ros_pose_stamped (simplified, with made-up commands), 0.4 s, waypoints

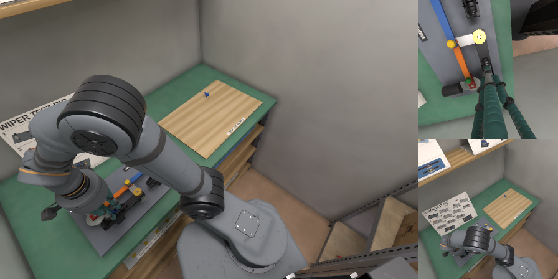R 298 376 103, 1 -3 -100, -50 -86 2, 23. Camera 10 143 732, 57 -21 -79, -35 -94 0
pose: {position: {x: 0.2983, y: 0.3755, z: 0.1031}, orientation: {x: 0.965, y: -0.261, z: 0.006, w: 0.012}}
gripper: {position: 0.0232}

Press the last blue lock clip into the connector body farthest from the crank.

pose: {position: {x: 0.3151, y: 0.3595, z: 0.1306}, orientation: {x: 0.970, y: -0.243, z: 0.015, w: 0.010}}
